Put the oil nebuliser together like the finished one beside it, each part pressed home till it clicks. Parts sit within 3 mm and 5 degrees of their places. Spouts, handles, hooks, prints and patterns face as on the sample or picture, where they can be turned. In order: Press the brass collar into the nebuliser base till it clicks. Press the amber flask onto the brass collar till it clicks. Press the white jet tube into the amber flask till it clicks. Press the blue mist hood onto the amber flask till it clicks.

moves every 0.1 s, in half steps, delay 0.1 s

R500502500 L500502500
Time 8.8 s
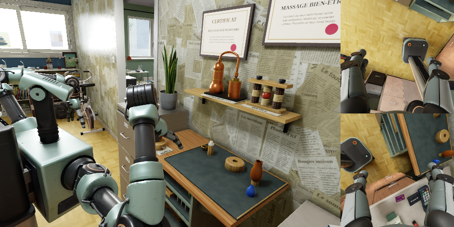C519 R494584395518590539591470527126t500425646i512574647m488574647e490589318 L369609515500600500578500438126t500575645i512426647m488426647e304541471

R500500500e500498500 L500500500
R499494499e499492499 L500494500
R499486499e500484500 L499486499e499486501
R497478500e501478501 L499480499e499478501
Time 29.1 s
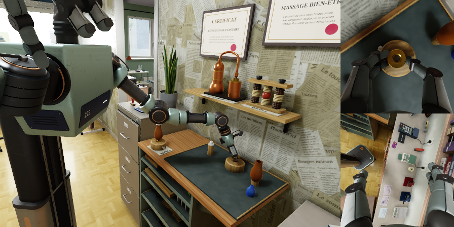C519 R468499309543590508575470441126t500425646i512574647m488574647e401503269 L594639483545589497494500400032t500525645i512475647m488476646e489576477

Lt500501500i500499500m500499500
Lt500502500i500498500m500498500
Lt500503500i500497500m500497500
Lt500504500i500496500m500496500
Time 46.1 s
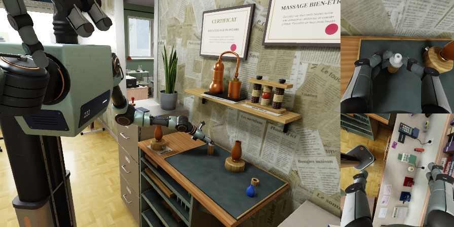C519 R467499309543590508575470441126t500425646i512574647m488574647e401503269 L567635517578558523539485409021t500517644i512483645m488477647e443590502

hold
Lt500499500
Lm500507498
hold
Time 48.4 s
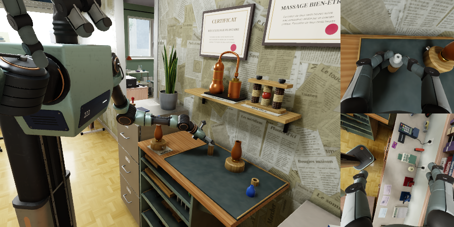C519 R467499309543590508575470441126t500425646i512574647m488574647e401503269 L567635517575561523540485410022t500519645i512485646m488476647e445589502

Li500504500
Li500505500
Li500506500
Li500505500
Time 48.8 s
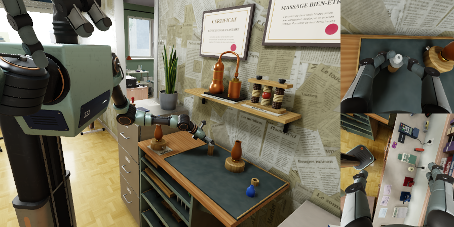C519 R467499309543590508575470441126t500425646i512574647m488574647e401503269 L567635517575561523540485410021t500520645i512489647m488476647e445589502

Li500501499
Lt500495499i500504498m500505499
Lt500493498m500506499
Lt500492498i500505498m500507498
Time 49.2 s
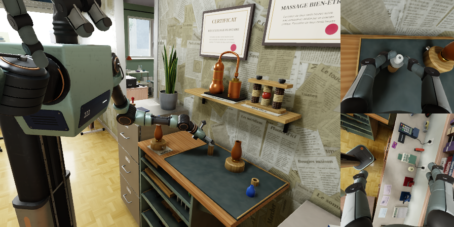C519 R467499309543590508575470441126t500425646i512574647m488574647e401503269 L567635517575561523540485410018t500518645i512491647m488476647e445589502

Lt500493497i500507497m500508498
Lt500493498i500508497m500509498
Lt500492497i500509496
L501498499t500492497m500510497
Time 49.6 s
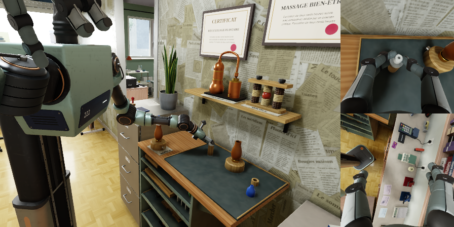C519 R467499309543590508575470441126t500425646i512574647m488574647e401503269 L567635517575562523540485410017t500517645i512491647m488477647e445589502

L501484499499496499500t500491497i500510496
L501464499499490499500t500490496m500511497
L501436499500482500500
L501414496500476500500
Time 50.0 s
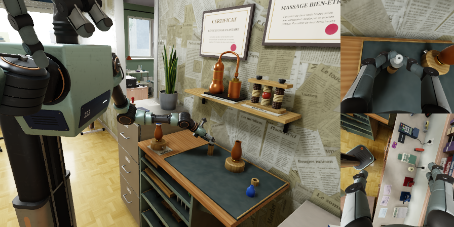C519 R468499309543590508575470441126t500425646i512574647m488574647e401503269 L568629517574561527545484412016t500517645i512491646m488478646e445589503

L500404486500478500500
L499404473499484501500
L502410453499494501500
L508416439500502500500
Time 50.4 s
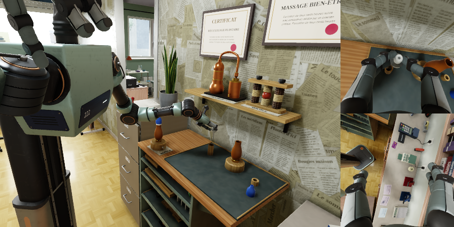C519 R468499309543590507575470441126t500425646i512574647m488574647e401503269 L568605511570562536556484419016t500517645i512491646m488478646e451589501

L522430431499508499500
L541442427497512500500
L559460429497512500500
L573480435497512500500
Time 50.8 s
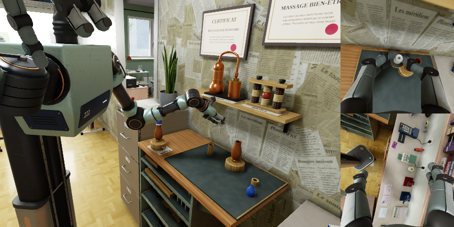C519 R467499309543590507575470441126t500425646i512574647m488574647e400503269 L574593498572562531551483416016t500517645i512491646m488478646e459591491

L579494440497512500500
L574502447499512499500
L553510463499508499500
L529514481499504499500
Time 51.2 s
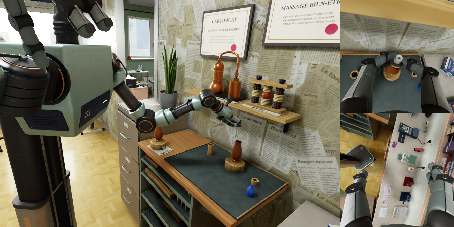C519 R468499309543590507575470441126t500425646i512574647m488574647e401503269 L591592485574563524544482412016t500517645i512491646m488478646e474588476

L511510492
hold
hold
hold
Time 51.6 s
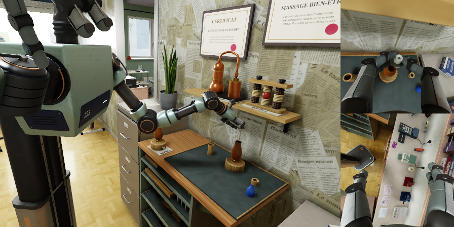C519 R468499309543590508575470441126t500425646i512574647m488574647e401503269 L594593483575562523543481412016t500517645i512491646m488478646e477587473

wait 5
L497500503
hold
hold
hold
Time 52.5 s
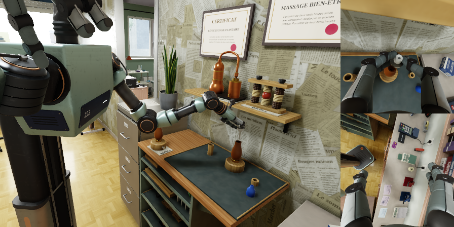C519 R468499309543590508575470441126t500425646i512574647m488574647e401503269 L594593483575562523543481412016t500517645i512491646m488478646e477587473

L499516501499500501500t500483493i500514494m500514496
L499532501496500504500t500481491i500515493m500516495
L499546501497500506500t500480491i500516493
L499552501497500506500
L499552501
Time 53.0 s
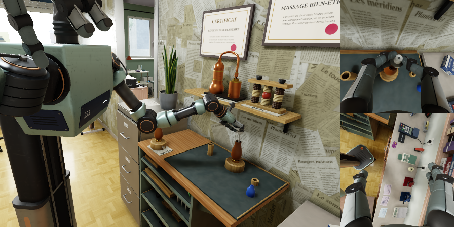C519 R468499309543590508575470441126t500425646i512574647m488574647e401503269 L594599483573565522543481412015t500517644i512492646m488479646e476587473

L499544501
L499534501
L497528500
L496528501499500501500
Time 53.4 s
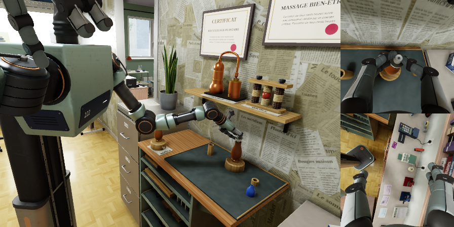C519 R468499309543590508575470441126t500425646i512574647m488574647e401503269 L594610483572566521544480412014t500516644i512492646m488479646e474589473

L497528503499500504500
L494534503500500506500
L494544503498500507500
L496554504498500510500
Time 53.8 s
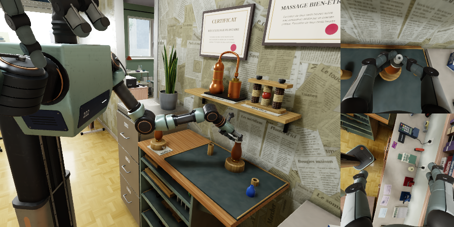C519 R467499309543590508574470441126t500425646i512574647m488574647e401503269 L594612483572566521543480412014t500517644i512492646m488479646e474588473

L494560506
L493562504
L493560504497498511500
hold
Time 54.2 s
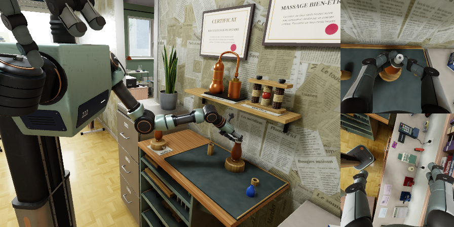C519 R466499309543590508574469441126t500425646i512574647m488574647e401504269 L594612483573565521543480412014t500517644i512493646m488480646e474588473

L493560504
L493556504t500485494i500511495m500511497
L494530503498500507500t500495498i500504498m500504499
L497506503500500503500t500501500i500499500m500499500
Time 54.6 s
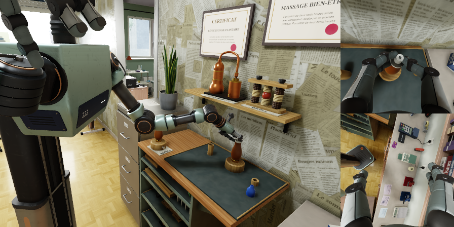C519 R466499309543590508574469441126t500425646i512574647m488574647e401504269 L594612483572566521544480412015t500518644i512493646m488480646e474588473

L499500501501500501500t500502500i500498500m500498500
Lt500502500i500497500m500496500
L497500500500500500500t500504500i500496500m500496500
Lt500509501i500481500m500492501
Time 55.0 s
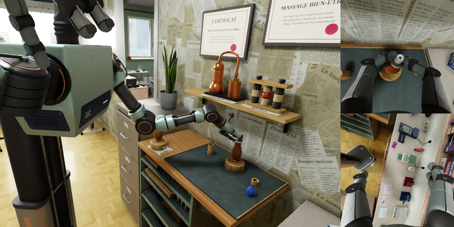C519 R468499309543590508575470441126t500425646i512574647m488574647e400503269 L594612483572566521544481412020t500521644i512490646m488477646e474589473

Lt500511501i500483501m500495501
Lt500507501m500499501
Lt500501500i500495500m500501500
Lt500498500
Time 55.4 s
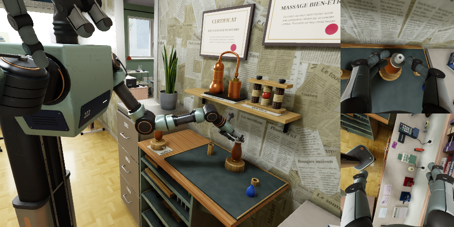C519 R468499309543590508575470441126t500425646i512574647m488574647e400503269 L594612483572566521544480412040t500530645i512475647m488472647e474589473

hold
hold
hold
L497490500501506499500t500503500i500497500m500497500
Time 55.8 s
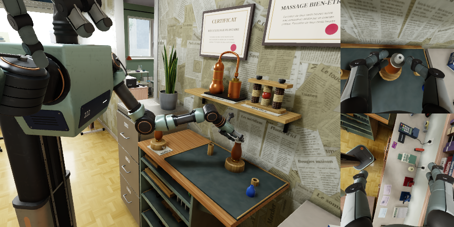C519 R468499309543590508575470441126t500425646i512574647m488574647e400503269 L594612483572566521544480412038t500528645i512473646m488473646e474589473

L492478494503514497500
L476482481506522497500i500497500
L460494464509528497500t500504500i500496500m500496500
L448518444509532497500i500496500
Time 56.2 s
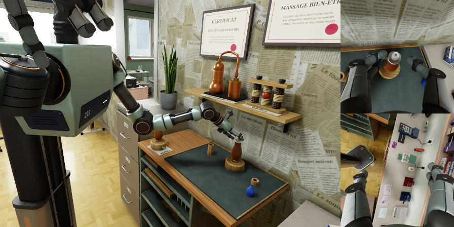C519 R468499309543590508575470441126t500425646i512574647m488574647e401503269 L590608480575565514532483407044t500531645i512470646m488470647e471590475

L449540430507534496500
L463548424507534496500
L480550422507536496500
L495548424507536496500
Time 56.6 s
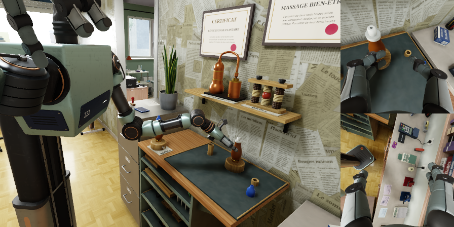C519 R467499309543590508575470441126t500425646i512574647m488574647e400503269 L581616464578562498507488401050t500534645i512467646m488467646e459596471

L505546428509536497500
L514544428509536497500
L519544428507536496500
L522548434507534496500
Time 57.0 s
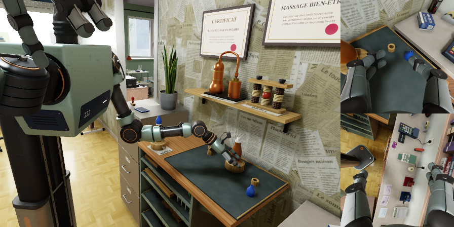C519 R468499309543590508575470441126t500425646i512574647m488574647e400503269 L584627445577561479477495403050t500534645i512467646m488467646e460596463

L522550440507532496500
L515546461506522497500
L506538480503510500500
L500520494500504500500
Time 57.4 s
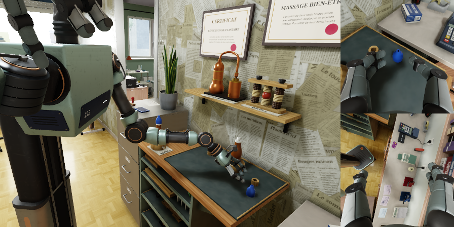C519 R468499309543590508575470441126t500425646i512574647m488574647e401503269 L587636436573560469461500408050t500534645i512467646m488467646e465594460

hold
hold
hold
hold
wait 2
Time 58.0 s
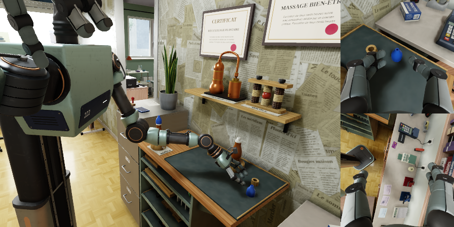C519 R468499309543590508575470441126t500425646i512574647m488574647e401503269 L588637435573560468460500408050t500534645i512467646m488467646e466594460

L506510497
L516522493
L524532490
L527538488
L526536489
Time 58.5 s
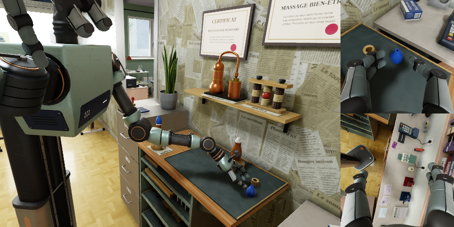C519 R468499309543590508575470441126t500425646i512574647m488574647e401503269 L592642433573560468460500408050t500534645i512467646m488467646e473590458

L520530492
L513524493t500494499i500504499m500504499
L509518494t500498500i500502500m500502500
L504510499t500492499i500506499m500506499
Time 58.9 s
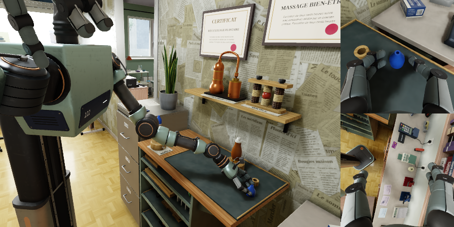C519 R468499309543590508575470441126t500425646i512574647m488574647e401503269 L596648431573560468460500408048t500533645i512468646m488468646e478586457

Lt500501501i500500501m500500501
L499502501
Lt500497501i500503501m500503501
Lt500495500i500505500m500505500
Li500506500m500506500
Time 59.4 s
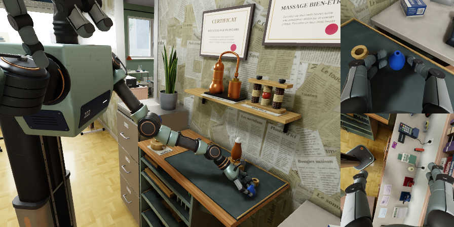C519 R468499309543590508575470441126t500425646i512574647m488574647e401503269 L597649431573560468460500408043t500530646i512470647m488470647e480585457

Lt500494500i500506500m500506500
Li500505500m500501500
Lt500500499i500506500
Lt500501499i500506499
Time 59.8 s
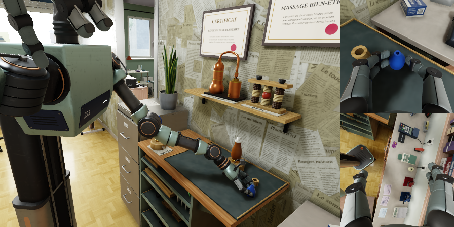C519 R468499309543590508575470441126t500425646i512574647m488574647e401503269 L597649431573560468460500408032t500525646i512477647m488474647e480585457

Lt500492497i500505498m500507498
Lt500479493i500511495m500515495
Lt500475491i500514495m500518495
Li500515495m500518495
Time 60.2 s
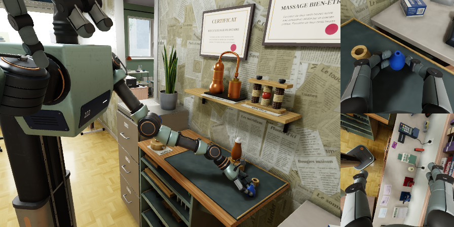C519 R468499309543590508575470441126t500425646i512574647m488574647e401503269 L597649431573560468460500408030t500524645i512479646m488476647e480585457

Lt500477491m500519494
Li500516494
Lt500477491i500517494m500520493
Lt500476490m500521493
L499498501i500518494
L499482504t500475490m500522493
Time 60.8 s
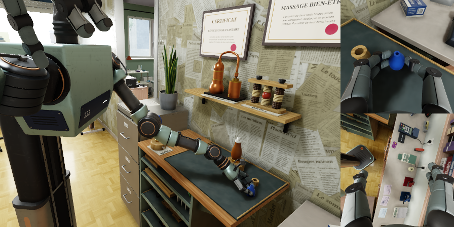C519 R468499309543590508575470441126t500425646i512574647m488574647e401503269 L596649431573560468460500408028t500523645i512480646m488475647e480585457

L500460508500498500500t500474489i500518493m500522492
L498436521500492500500i500519493
L497416534500488500500m500523492
L494408548500484500500t500473488i500520492
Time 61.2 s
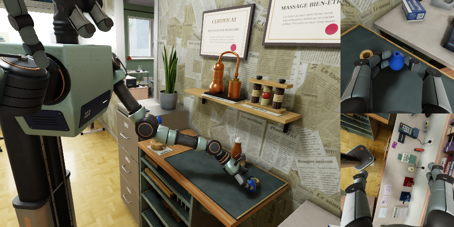C519 R468499309543590508575470441126t500425646i512574647m488574647e401503269 L596638434574561471464500407028t500522645i512480646m488475647e474589458

L495410558500480500500t500471487i500522492m500525491
L496412562500478500500
L496412562499478499500
L496414565500478497500i500522491
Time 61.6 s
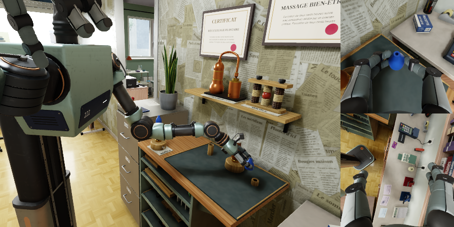C519 R468499309543590508575470441126t500425646i512574647m488574647e401503269 L596621446577561481476500403028t500522645i512480646m488475647e472591462

L495418569501476499500
L495428578500472500500
L496442588500468500500
L494468592500468500500
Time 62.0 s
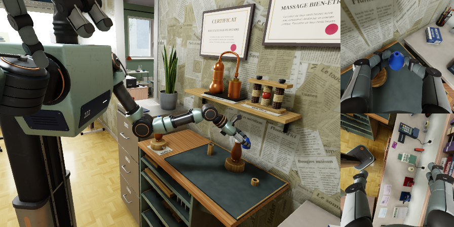C519 R468499309543590508575470441126t500425646i512574647m488574647e401503269 L595602461580560496495500400028t500522645i512480646m488475647e472590468

L494486592500468500500
L496504568500476500500
L497512542500484500500
L497512517
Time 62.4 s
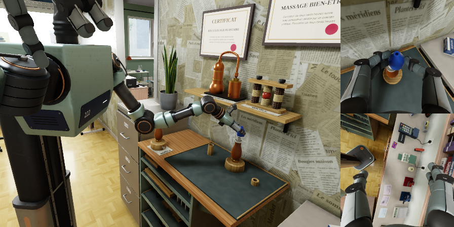C519 R468499309543590508575470441126t500425646i512574647m488574647e401503269 L594599481579560514518499402028t500522645i512480646m488475647e473589476

L497506506
hold
hold
hold
hold
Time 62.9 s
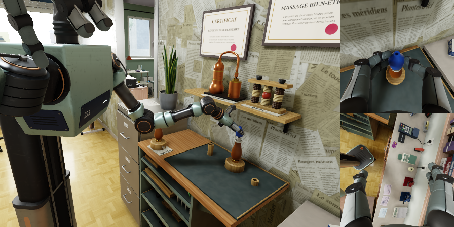C519 R468499309543590508575470441126t500425646i512574647m488574647e401503269 L594600483578560516520500402028t500522645i512480646m488475647e473589477

hold
L500510500500500503500t500464481i500528487m500532486
L500520500501500504500t500462479i500530486m500534485
L500524500t500462478m500534484
L500522500i500530485
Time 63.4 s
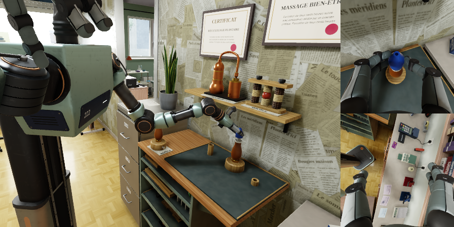C519 R468499309543590508575470441126t500425646i512574647m488574647e401503269 L594603482577562516520501402027t500522645i512480646m488475647e473589476

L499520501
L499520501499500501500
L499524501
L497524503500500503500
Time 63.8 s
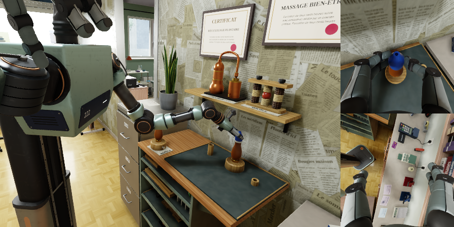C519 R467499309543590508575470441126t500425646i512574647m488574647e401503269 L594606482577562516520500402027t500521645i512480646m488475646e472589476

L494534503500498506500
L496544504498498507500
L496552504498500510500t500462478i500530486m500533486
L494560506497500511500
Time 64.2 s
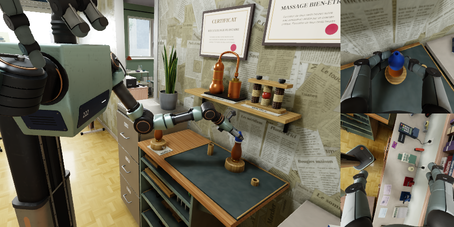C519 R467499309543590508574469441126t500425646i512574647m488574647e401503269 L594607482577561516520501402027t500521644i512480646m488475646e473589475

L494562506497498511500
hold
hold
L496530504498500507500t500470485i500524490m500526490
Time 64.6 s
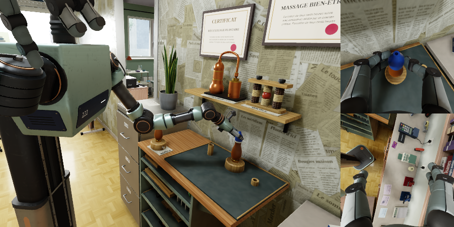C519 R466499309543590508574469441126t500425646i512574647m488574647e401504269 L594607482577562517521501402027t500521644i512479646m488475646e473589475

L497504503499500501500t500489497i500509498m500509498
L500500503t500501500i500499500m500499500
Lt500502500i500498500m500498500
Lt500503500i500497500m500497500
